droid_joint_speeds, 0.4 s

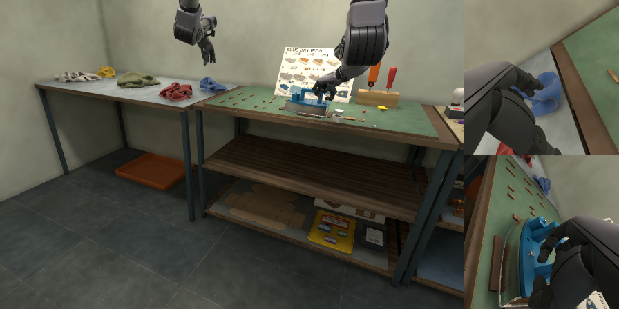R joints -26 5 115 42 -48 -72, 352 -201 880, 39 0 -92, 56 79 24, 8, tips 16 30 108, 22 63 110, 5 43 74, -11 40 66, -27 38 59. L joints 21 21 80 23 -65 -4, 592 424 985, 0 0 -100, -100 0 0, 96, tips 15 12 123, 26 -105 124, 5 -106 125, -16 -106 122, -40 -102 103. Torso joints 611. Base. Camera -838 -142 1141, 86 26 -43, 29 -96 1

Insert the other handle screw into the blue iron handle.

[0.05, 0.09, -0.06, -0.62, -0.19, 1.69, 0.92, 0.000, 0.000, 0.000, 0.000, 0.000, 0.000, 0.000, 0.000, 0.000, 0.000, 0.000, 0.000, 0.000, 0.000, 0.000, 0.00, 0.00, 0.00, 0.00, 0.00, 0.00, 0.00, 0.000, 0.000, 0.000, 0.000, 0.000, 0.000, 0.000, 0.000, 0.000, 0.000, 0.000, 0.000, 0.000, 0.000, 0.000, 0.000, 0.000, 0.000, 0.000]
